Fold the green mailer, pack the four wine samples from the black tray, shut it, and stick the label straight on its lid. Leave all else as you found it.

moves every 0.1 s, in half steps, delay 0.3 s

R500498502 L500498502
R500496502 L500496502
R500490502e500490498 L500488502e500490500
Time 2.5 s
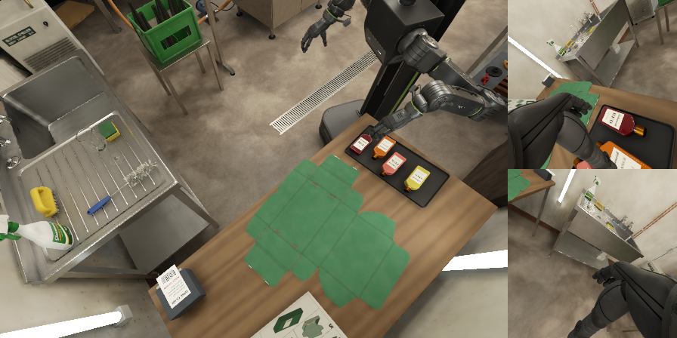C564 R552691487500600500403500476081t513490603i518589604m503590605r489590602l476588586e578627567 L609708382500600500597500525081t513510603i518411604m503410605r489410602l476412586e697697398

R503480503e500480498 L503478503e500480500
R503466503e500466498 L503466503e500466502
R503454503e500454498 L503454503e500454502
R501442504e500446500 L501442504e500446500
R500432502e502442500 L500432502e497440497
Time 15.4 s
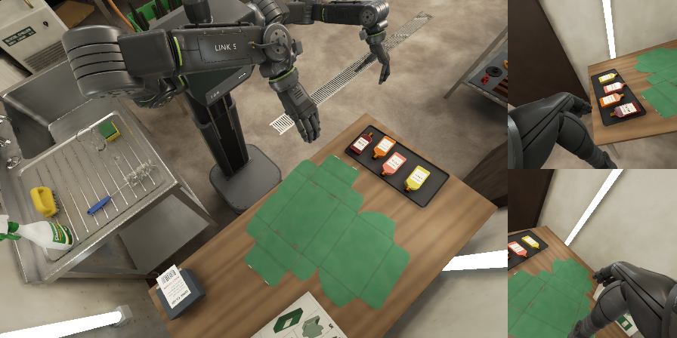C564 R519627339500600500565500424081t513490603i518589604m503590605r489590602l476588586e436563326 L594686418464591477417481553081t513510603i518411604m503410605r489410602l476412586e539661493

L448592331507508513500e549540387
L443580333510510506500e550528385
L440568340512514499500e550516383
L442556349514516490500e548502385
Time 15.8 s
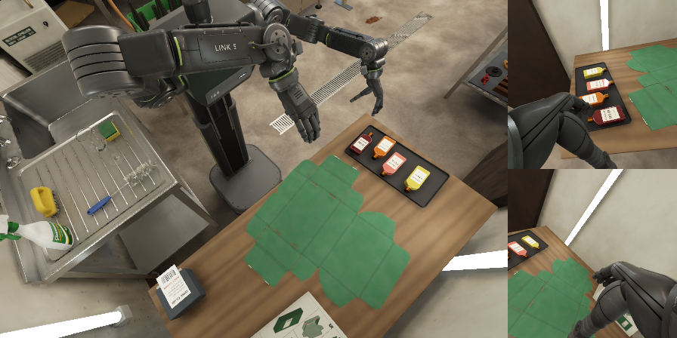C564 R519627339500600500565500424081t513490603i518589604m503590605r489590602l476588586e436563326 L587703394454586478421471553081t513510603i518411604m503410605r489410602l476412586e546669477

L445544361515516484500e547490388
L453534378515516478500e546480394
L463526392516516473500e544472401
L476520409516516471500e539466408
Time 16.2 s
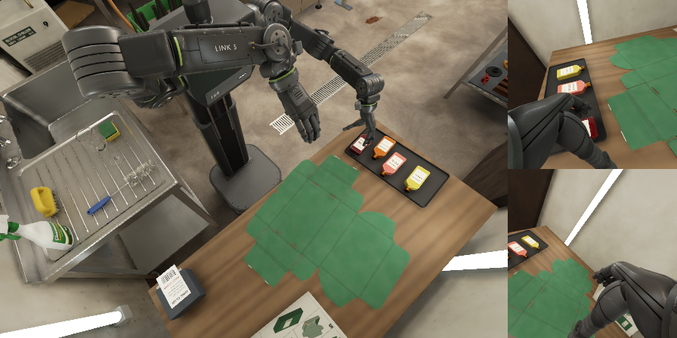C564 R519627339500600500565500424081t513490603i518589604m503590605r489590602l476588586e436563326 L580712373453587487424468557081t513510603i518411604m503410605r489410602l476412586e553671459

L485514423515514470500e535462415
L495510437513512468500e529460427
L502504450511512469500e526460436
L507500461509510471500e522462447
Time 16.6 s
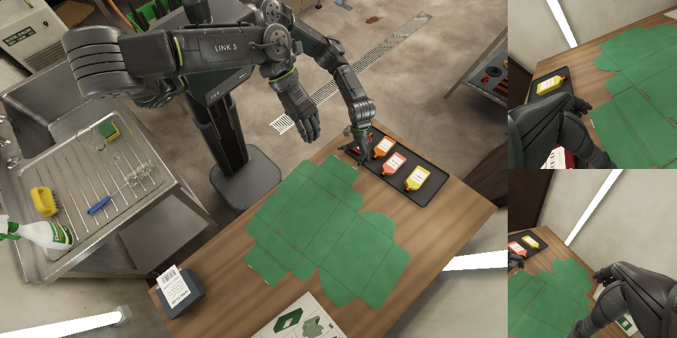C564 R519627339500600500565500424081t513490603i518589604m503590605r489590602l476588586e436563326 L574717356464593499425472561081t513510603i518411604m503410605r489410602l476412586e560666445

L511498470508508475500e518464456
L511496479505506478500e514472464
L511496485504504484500e508478473
L506496492502502489500e504488483
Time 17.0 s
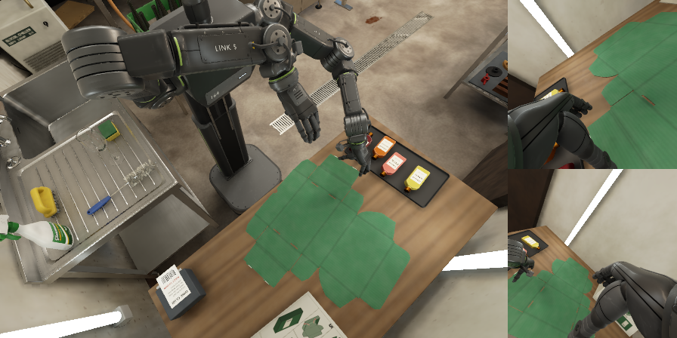C564 R519627339500600500565500424081t513490603i518589604m503590605r489590602l476588586e436563326 L575718348480598507425481564081t513510603i518411604m503410605r489410602l476412586e563660436

hold
hold
L498498500
hold
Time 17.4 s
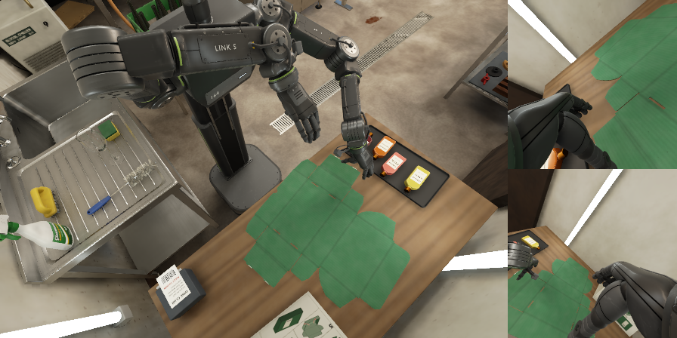C564 R519627339500600500565500424081t513490603i518589604m503590605r489590602l476588586e436563326 L577718346489599509425485565081t513510603i518411604m503410605r489410602l476412586e564657433

L498498500
hold
hold
hold
L496496501
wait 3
R495504495
R488532468500498500500
R480564437502498501500
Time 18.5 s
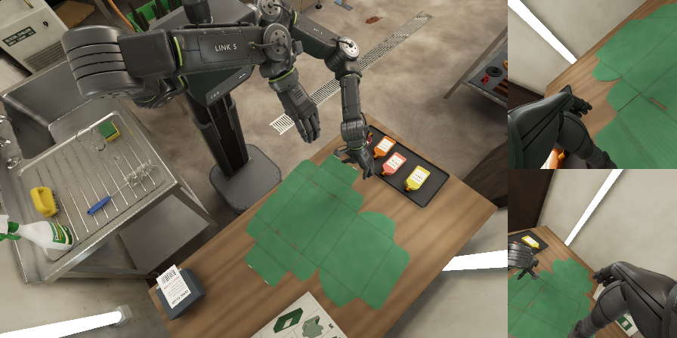C564 R519627339500600500565500424081t513490603i518589604m503590605r489590602l476588586e436563326 L577718346489599509425486565081t513510603i518411604m503410605r489410602l476412586e564657433

R474592410503496503500
R470604396503496503500e478560435
R469610390503496503500e477564438
R469608392503496503500e475570438 L496498501
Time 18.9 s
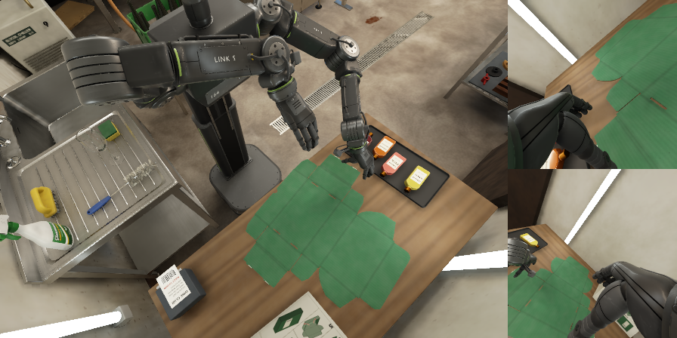C564 R517636330499600501566502425081t513490603i518589604m503590605r489590602l476588586e435567321 L577718346489599509425486565081t513510603i518411604m503410605r489410602l476412586e564657433

R470608394503496503500e470592427
R470608394503494503500e464612422
R469610392e462616429
R469612392502496501500e460620440
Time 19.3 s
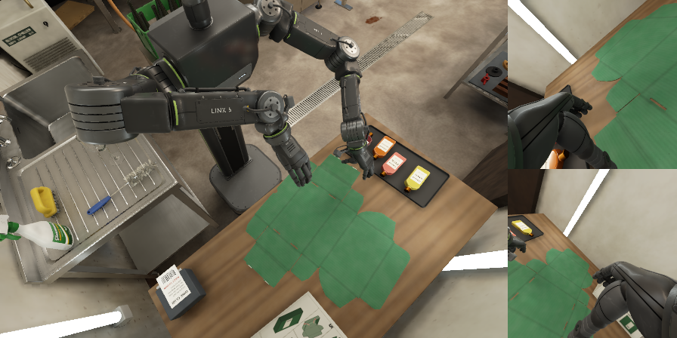C564 R513651315497600503568504427081t513490603i518589604m503590605r489590602l476588586e430577311 L577718346489599509425486565081t513510603i518411604m503410605r489410602l476412586e565657433

R467610393502496501500e464606455
R470610394503496503500e469602464
R470608394501496504500e477596473
R472610396501496504500e489586480
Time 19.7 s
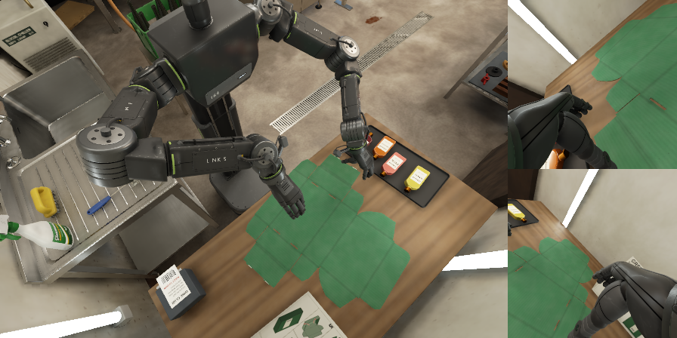C564 R508671296495600505570507429081t513490603i518589604m503590605r489590602l476588586e424595301 L577718346489599509425486565081t513510603i518411604m503410605r489410602l476412586e565657433

R473614398500496502500e494582485
R474618401502496501500e502586489
R475622407502496501500e513588493
R477624413502496501500
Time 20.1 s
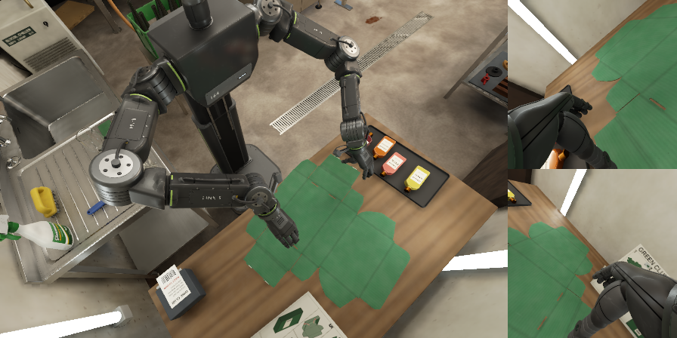C564 R505686282493600507571510431081t513490603i518589604m503590605r489590602l476588586e421609297 L577718346489599509425486565081t513510603i518411604m503410605r489410602l476412586e565657433

R480626416500496502500
R480626420500496502500
R481622424500496502500
R483610432500496502500
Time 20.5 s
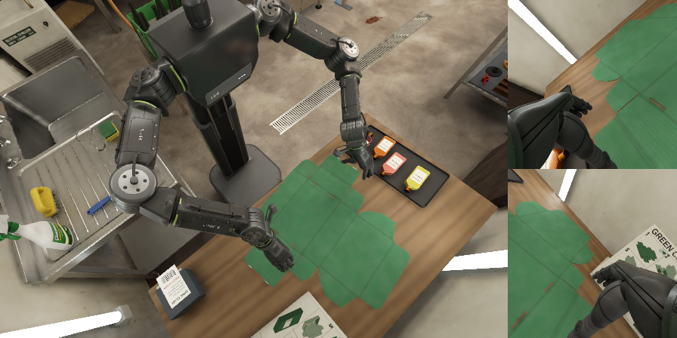C564 R501705267491599509573512433081t513490603i518589604m503590605r489590602l476588586e423622296 L577718346489599509425486565081t513510603i518411604m503410605r489410602l476412586e565658433

R489576453
R494542475
hold
R500502500500500498500
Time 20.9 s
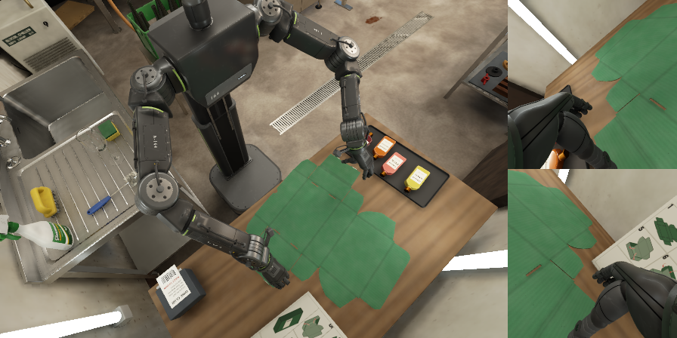C564 R497723256489599510574515435081t513490603i518589604m503590605r489590602l476588586e429636298 L577718346489599509425486565081t513510603i518411604m503410605r489410602l476412586e565658433

hold
hold
R500498502
hold
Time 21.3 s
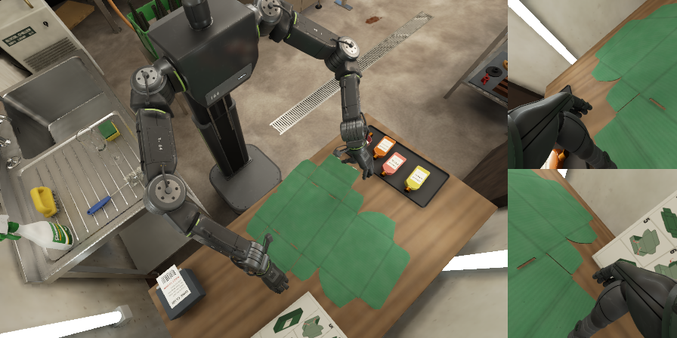C564 R497725255489599509574514435081t513490603i518589604m503590605r489590602l476588586e430638299 L577718346489599509425486565081t513510603i518411604m503410605r489410602l476412586e565658433

R500502502 L499504502
R499524502 L499536502502502500500
R499548504 L498572500
R499556513e527536518 L498592500
R502548524e524524513 L495588503
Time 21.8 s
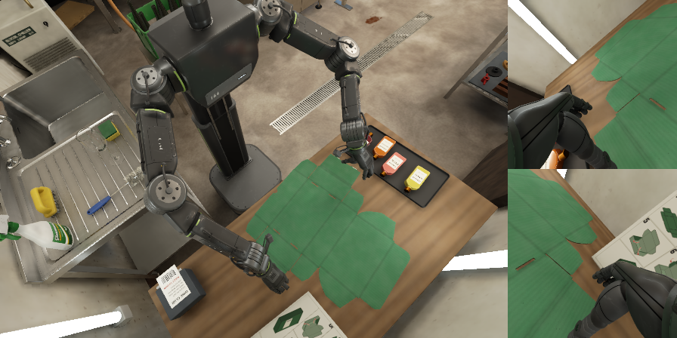C564 R498727255490599509574514435081t513490603i518589604m503590605r489590602l476588586e431639299 L577720346489599509426486565081t513510603i518411604m503410605r489410602l476412586e564658433

R503528536e512500505 L487564514500500498500
R500512549e499490496 L475538523
R480506562500502500500e470488489 L470516530500504498500
R459506570502506501500e445488487 L467506535500506500500
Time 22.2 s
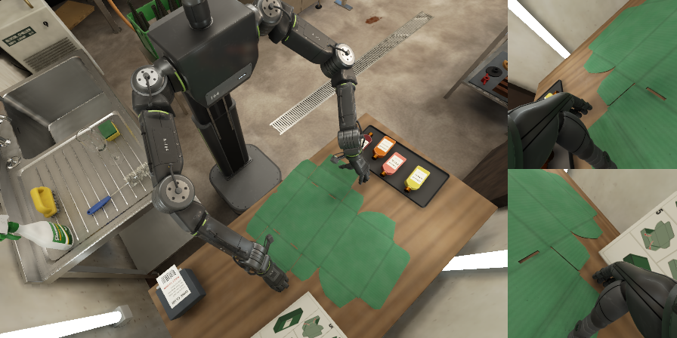C564 R498734257490599509574513434081t513490603i518589604m502590605r489590602l476588586e434643301 L577732346489599510426485566081t513510603i518411604m503410605r489410602l476412586e561663431

R440506574502510501500m502495502 L466504539500510500500
R431504579503512503500m502493502 L463504542500512502500m500504501
R425504582503512503500m501491502 L461504544500512502500
R422504585503512503500m501490503 L460502547502512501500m500505501
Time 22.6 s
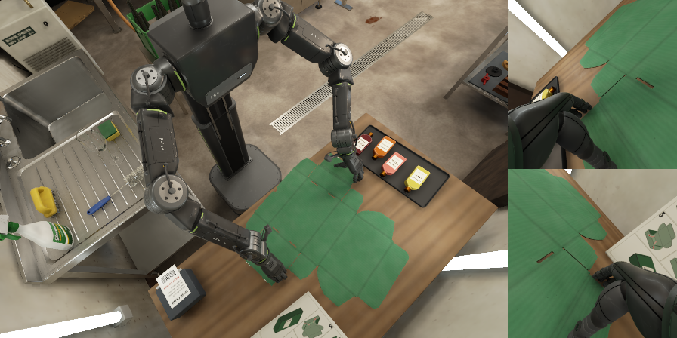C564 R493734267491599508572512432081t513490603i518590604m503596604r489590602l476588586e427640299 L572734351491599509428487568081t513510603i518410604m503407604r489410602l476412586e561664435

R422504585502512501500m500490503 L458502547502514501500m500506502
R422504585502514501500i500498501 L458502545502514501500m500506502e507490535
R427504582504512501500m500491502 L461502543503512503500m500506502
R434506574505512503500e447502509 L464504538503510503500
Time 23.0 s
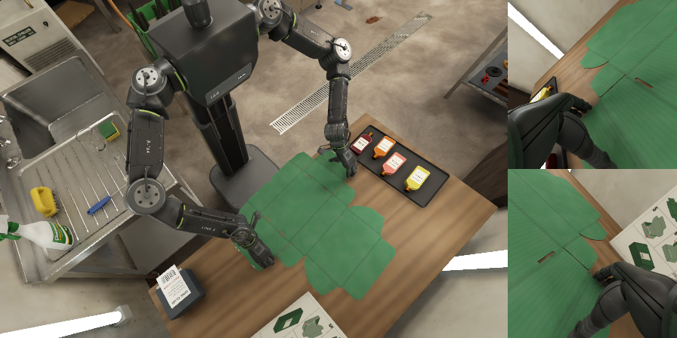C564 R484734278491599508568512428081t513490603i518590604m504592605r489590602l476588586e413640299 L567734357492599510432487572081t513510603i518410604m503408604r489410602l476412586e561664442

R446504558 L471504532503508503500m500506501
R461506543505506503500m499492501 L477504524
R474506527 L485504516502504501500
Rm499493501
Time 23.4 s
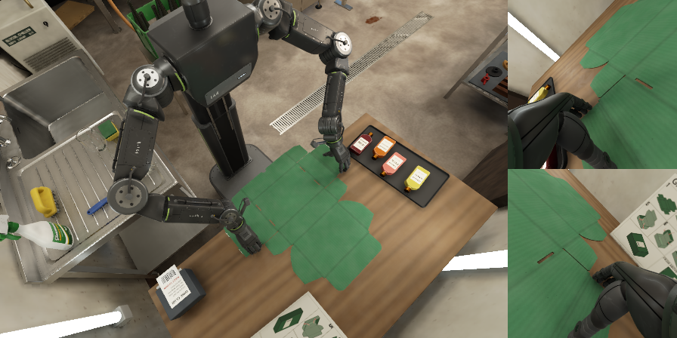C564 R473734290492599509564512424081t513489603i518589604m504590605r489590602l476588586e402641300 L561734363492599510437487576081t513510603i518410604m503409605r489410602l476412586e562662447

R492504508503502503500 Lm501506501
hold
Ri501500500 Li500501500
hold
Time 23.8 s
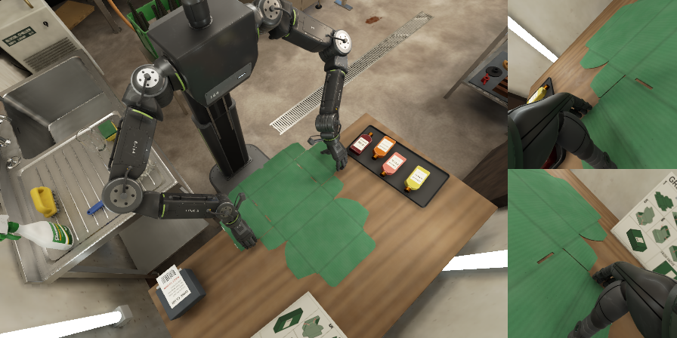C564 R471734292493599509563512423081t513489603i518588604m504589605r489590602l476588586e400641301 L560734364493599510438487577081t513510603i518410604m503410605r489410602l476412586e562662449

Ri500501500
R494500501506502499500t500503501i500497501m500494501r500497500l500498501 L496498501502504501500
R494476493524512488500t500508501i499492501m500490500r500492500l500494503 L484478494502514493500m501505502
R494448483543524473500t500511501i500488501m500487500r500488500l500492504 L469454483502526483500
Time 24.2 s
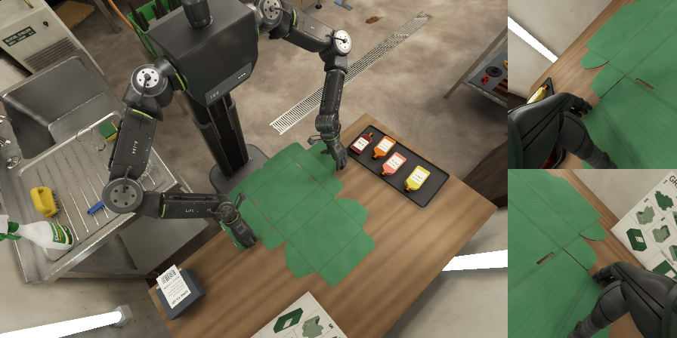C564 R471734292492599510563512423081t513489603i518589604m503589605r489590602l476588586e400641301 L560734365493599510438487577081t513511603i518411604m503411605r489410602l476412586e562662449

R500424467558534461500t500506500i500502499m500495500r500490500 L448446474500536475500m500501501
R506416457565540453500t500504500i500507498m500496500r500495500l501495502 L430454468499542471500m499497499
R517422442564542451500t500504500i500503499m500498500r500498500 L416474467499544471500m499496499
R526432432564542451500t500502500i500498500m500499500 L409490467499544471500
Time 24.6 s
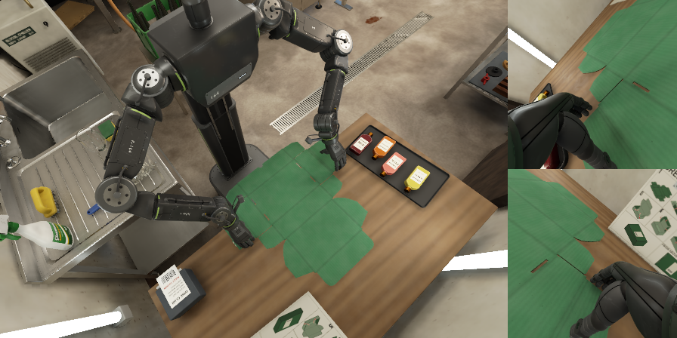C564 R471727290507595531555522420068t513499604i518582606m504578605r490577602l476580590e395637301 L556728362503599511448492585081t513511603i518411604m504415607r489410602l476412586e563661448

R532440422564542451500t500502500i500495500m500499500 L405500466499544471500m500498499
R536442419566544449500i500496500 L403504466499544469500e478530446
R536444421565544447500i500495500 L401504467499544469500
R537444423565542447500t500503500i500499500 L399504467499544469500
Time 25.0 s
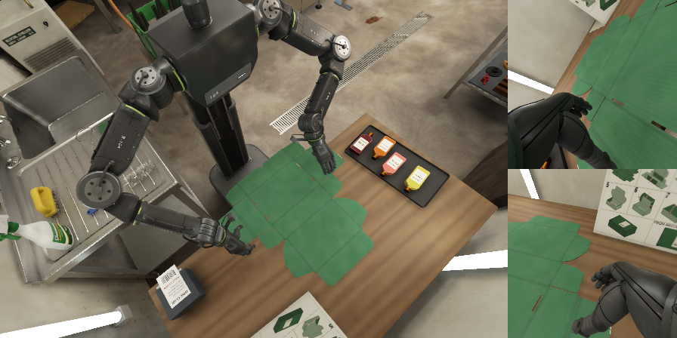C564 R475716280538574555545538419064t513502604i518581605m504576605r490576602l477578591e392633302 L543727356521597508468499595081t513511603i518411604m503411605r489410602l476412586e561665442

R538448427565542447500t500516500i500494501m500496500e530580513 L399504467499546469500
R541456430568542448500t499500500i500498500m499500500e544590518 L399506467499544469500
R548474437568542448500t500496500m500501500e561602524 L404516468500536475500
R555496445568542450500e583608529 L408530469500526482500
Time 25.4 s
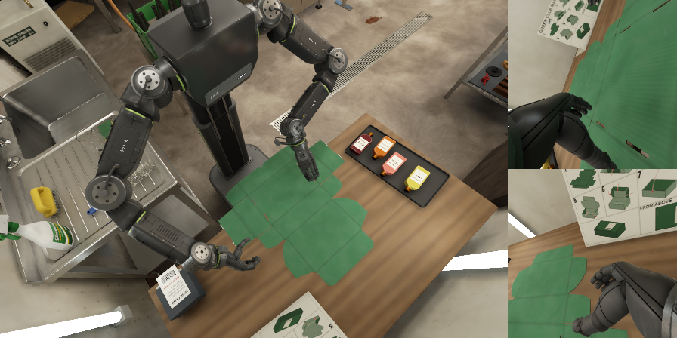C564 R481708270564543563540552424057t513507605i518577606m504575605r490576602l477578591e394642303 L529727352536593502489503599081t513511603i518411604m503410605r489410602l476412586e556670433

R557514457561540454500e596602532 L424542475500516490500
R556526470554534460500e606588536 L442546481
R541524484538524472500e585560529 L463538493492504492500
R526516496e558534519 L480528501482502484500
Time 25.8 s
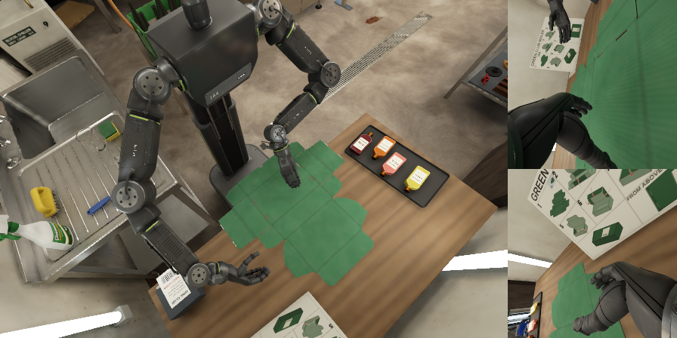C564 R491705258585497553541567438060t513503605i518576605m503576605r490576602l477578591e404658307 L514732346547588494507503600081t513511603i518411604m503410605r489410602l476412586e549675424

L487514507470502477500e466534523
L490508511462500472500e457544542
L495506512459500469500e446552557
L497506511457500467500t505499501e441552562
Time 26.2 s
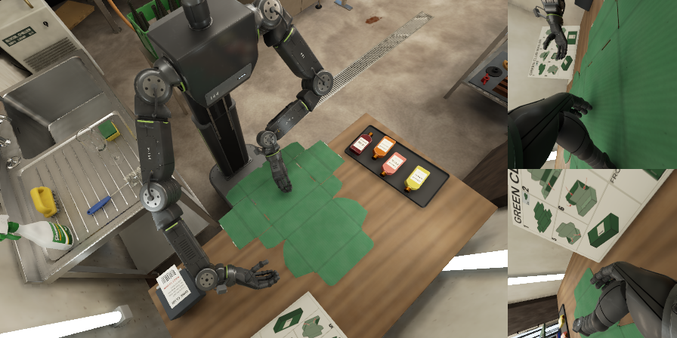C564 R495707256587482545543571444060t513503605i518576605m504576605r490576602l477578591e415665310 L510735345554583485509512599081t509512603i517411604m503410605r489410602l476412586e544679423

R503498503 L497506511461502468500t507498501e443544555
L498506511467502473500t508498501i501500500e450536547
L500506508477502483500t509498501e464522531
L501506506487500491500
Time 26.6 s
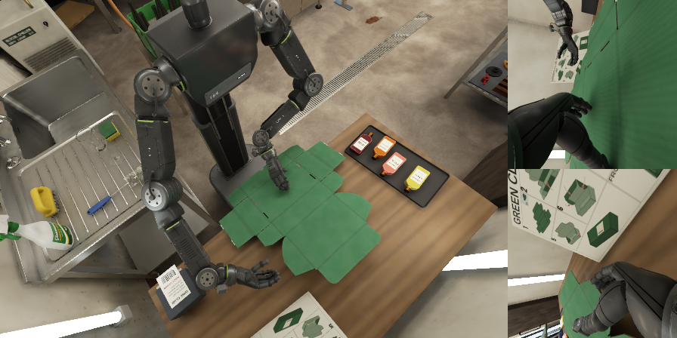C564 R495707256588482545543571444060t513503605i518576605m504576605r490576602l477578591e415666310 L510735345565570471511529595081t508512602i517411604m503410605r489410602l476412586e536687431

Lt510498501
Li502502500
Lt511497501i502503501
L504504501498500500500t512497501i502504501
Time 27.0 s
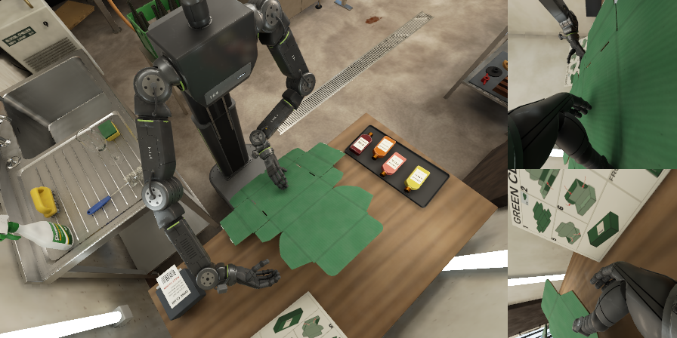C564 R495707257588482545543571444060t513503605i518576605m504576605r490576602l477578591e416665310 L509735346570562465514536592081t509511602i517410603m503410605r489410602l476412586e531690435

Li502506502
Lt513497501i502508502
Lt514497501i501509503
R501498504 Lt514496501i501510503
Lt514496501i501511503
Lt515495501i501511502
